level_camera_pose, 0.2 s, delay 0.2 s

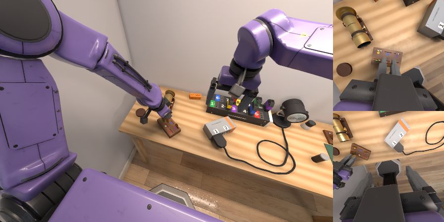R 194 326 276, 0 100 0, 95 0 -31, 94. L 6 520 367, 34 91 23, 57 0 -82, 14. Camera 651, 0 80 60, 100 0 0
R549582319500600500595500469094 L502630342534591523557500418014

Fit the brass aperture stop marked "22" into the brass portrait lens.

L502621351530591528568500427000
